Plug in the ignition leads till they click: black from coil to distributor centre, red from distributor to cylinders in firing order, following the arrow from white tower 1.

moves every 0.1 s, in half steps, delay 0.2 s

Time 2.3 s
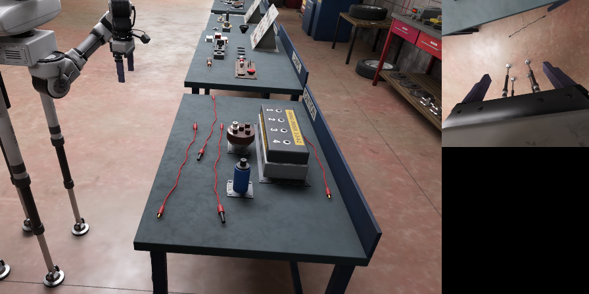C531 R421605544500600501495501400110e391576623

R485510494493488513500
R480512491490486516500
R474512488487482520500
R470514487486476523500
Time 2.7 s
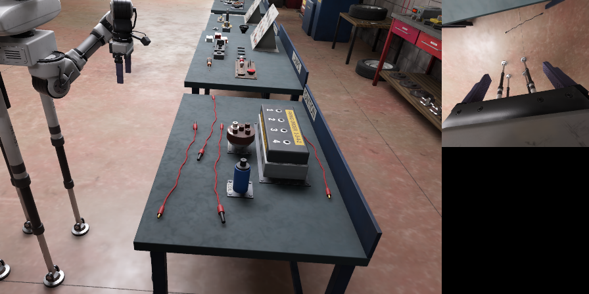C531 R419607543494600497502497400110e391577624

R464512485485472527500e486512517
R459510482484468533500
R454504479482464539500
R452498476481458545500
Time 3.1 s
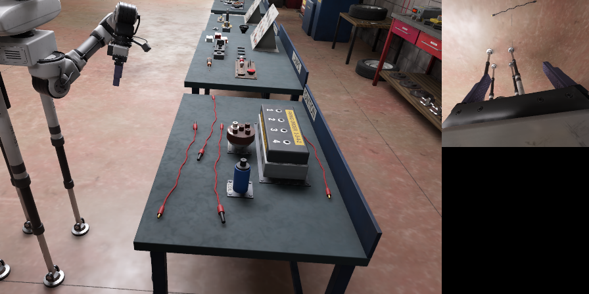C531 R412609540479596484520488403110e389580627

R453492474481456551500
R453482472484454558500
R455470473486450567500
R460458472487448573500
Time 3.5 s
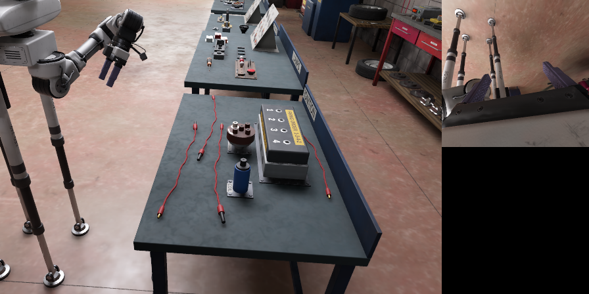C531 R401608534454579459557491418110e385587633

R467448474487448579500e474542531
R478436478489450588500e474548531
R492426484491452599500
R508418492493456607500
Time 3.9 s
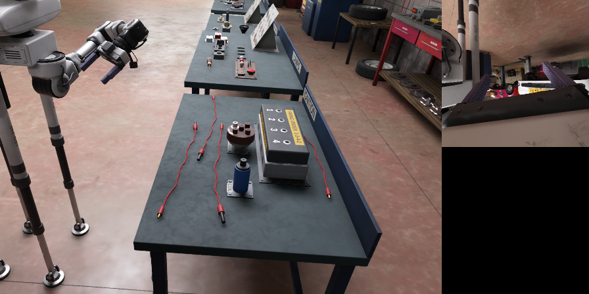C531 R394599529441549436579518441110e380592638

R527414500493462614500
R545412511492468619500e463552526
R563414521488474625500
R581420532486478628500
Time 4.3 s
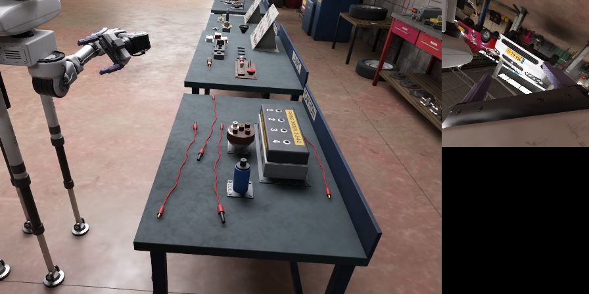C531 R397582528446498416557572461110e373600644

R598428536481482629500
R607440532480482619500e466546514
R603456519485480597500e479536509
R584470500493474570500e491520504
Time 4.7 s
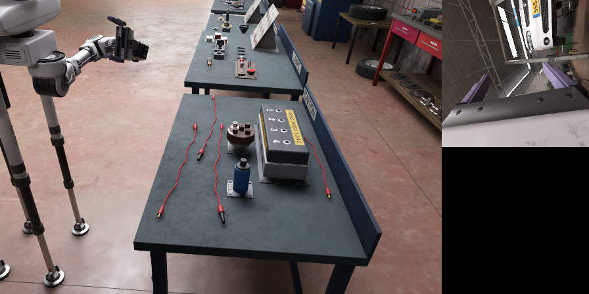C531 R415566534483453413485588455110e364609648

R561476484506468545500e502506499
R545480474514464526500e511498497
R534484471521462513500e515494497
R521488472528462505500e518488494
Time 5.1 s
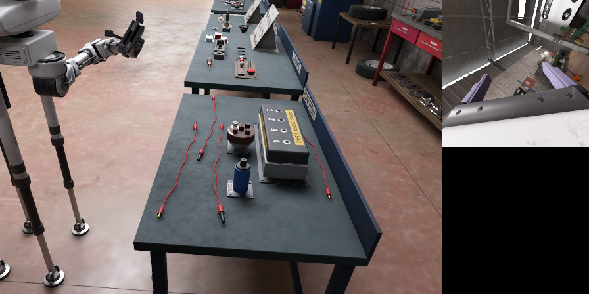C531 R431560534523452415457573447110e362614649

R513490479531462501500e520488493
R508494485533464502500e523488491
R505498495533464502500e520490495
R498504501534466502500e520488493
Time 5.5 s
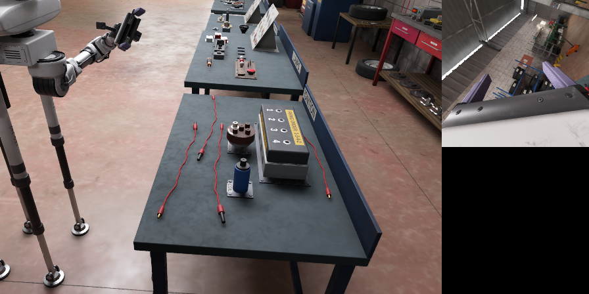C531 R436558528548470417468581452110e365612648

R494508509533466500500e518488492
R490512516533468502500e516488494
R488518524534468504500e518488492
R485524527535470507500e520488493
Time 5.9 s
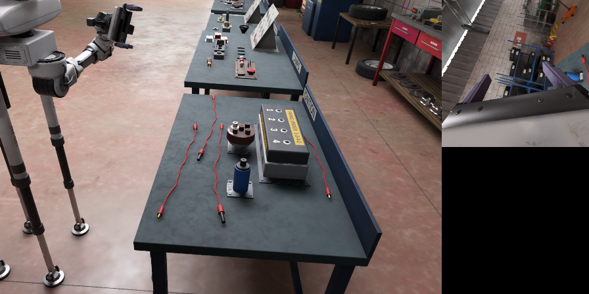C531 R435559529567489426477591465110e369609647

R487536530535472510500e518486492
R491550531533474518500e518484492
R497572528532476530500e526482488
R507606520532480547500e533478481
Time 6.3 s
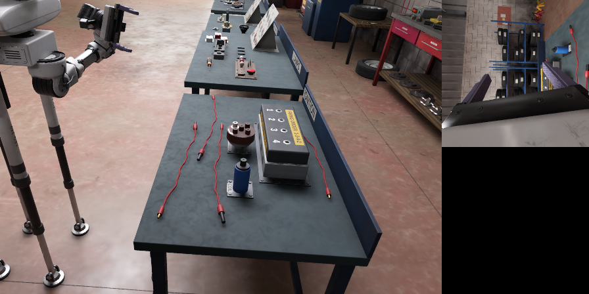C531 R432565535581510442477596484110e372607645

R516646512529482569500e538474478
R513664505524482580500e541472475
R504656501519482576500e537474476
R495634503517482568500e532476477
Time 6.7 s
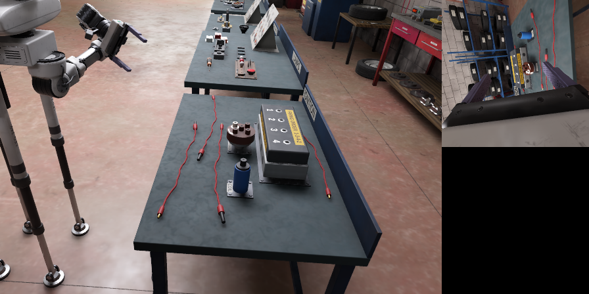C531 R434589539576551459443582498110e379603642

R488616507516482560500e527478480
R483602510516482553500e523480481
R480590514515482549500e521484482
R478578515516484545500e520486484
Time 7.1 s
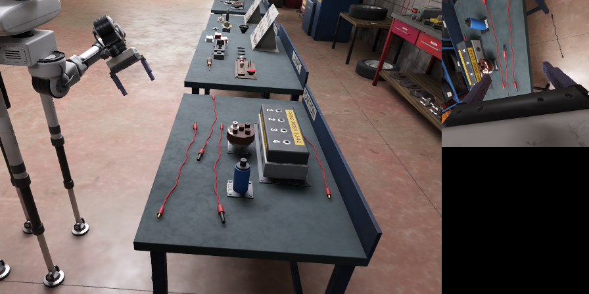C531 R432617540547584475412548496110e386599638

R477566517515484539500e518488486
R477556517514486534500e515490487
R478546515513486530500e513490491
R480538514512488526500
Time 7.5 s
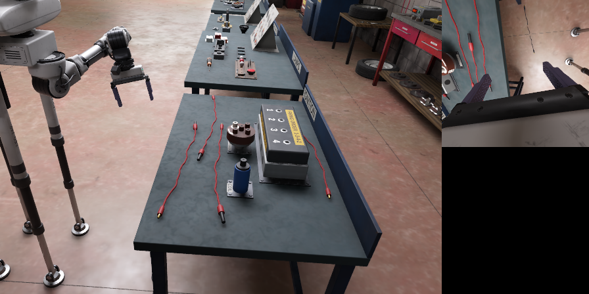C531 R428632543521597489403520488110e390596634

R483530512510490519500
R485522511509494514500
R487516509505496512500
R494510507504496507500
